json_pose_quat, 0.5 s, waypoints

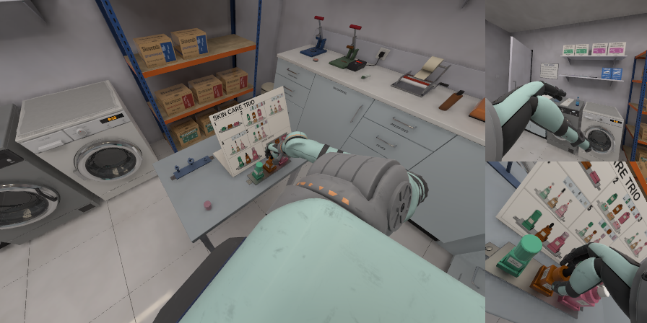R 254 -502 82, -1 -1 -100, 93 -38 -1, 31, tips 13 18 104, 20 61 105, 5 61 105. L 283 453 471, 65 -61 -46, -76 -51 -40, 81, tips 13 10 103, 18 -89 104, 3 -89 105. Base. Head -49 51. Camera 42 -57 657, 41 -47 -78, -75 -66 0
{"right": {"position": [0.254, -0.502, 0.082], "rotation": [0.000, 0.830, 0.557, -0.008], "gripper": 0.031, "thumb": [0.013, 0.018, 0.104], "index": [0.020, 0.061, 0.105], "middle": [0.005, 0.061, 0.105]}, "left": {"position": [0.283, 0.453, 0.471], "rotation": [0.074, 0.701, -0.489, 0.514], "gripper": 0.081, "thumb": [0.013, 0.010, 0.103], "index": [0.018, -0.089, 0.104], "middle": [0.003, -0.089, 0.105]}, "base": [0.000, 0.000, 0.000], "head": [-0.848, 0.891]}

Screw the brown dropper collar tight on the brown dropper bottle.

{"right": {"position": [0.255, -0.506, 0.083], "rotation": [0.000, 0.493, 0.870, -0.006], "thumb": [0.012, 0.018, 0.104], "index": [0.020, 0.062, 0.105]}, "left": {"position": [0.283, 0.452, 0.471], "rotation": [0.073, 0.701, -0.490, 0.513]}, "base": [0.000, -0.001, 0.000], "head": [-0.847, 0.891]}
